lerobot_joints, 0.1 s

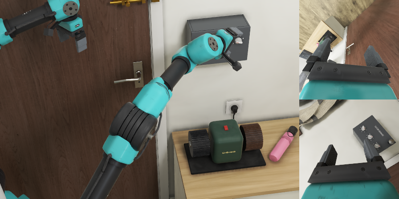R joints -12 34 65 -59 20 -30, 867 -242 1361, 94 2 -34, -33 31 -89, 75. L joints -31 13 74 -17 102 25, 494 191 1384, 0 0 -100, 7 100 0, 94. Camera -330 -946 2232, 56 53 -64, 65 -75 -5
{"right_j1.pos": -12.2, "right_j2.pos": 34.1, "right_j3.pos": 65.3, "right_j4.pos": -58.7, "right_j5.pos": 19.9, "right_j6.pos": -29.7, "right_grip.pos": 80, "left_j1.pos": -31.4, "left_j2.pos": 13.2, "left_j3.pos": 74.4, "left_j4.pos": -17.5, "left_j5.pos": 102.5, "left_j6.pos": 25.0, "left_grip.pos": 100}

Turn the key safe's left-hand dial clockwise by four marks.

{"right_j1.pos": -9.3, "right_j2.pos": 37.8, "right_j3.pos": 65.6, "right_j4.pos": -71.4, "right_j5.pos": 4.9, "right_j6.pos": -31.1, "right_grip.pos": 76, "left_j1.pos": -31.3, "left_j2.pos": 13.2, "left_j3.pos": 74.4, "left_j4.pos": -17.4, "left_j5.pos": 102.5, "left_j6.pos": 25.0, "left_grip.pos": 100}
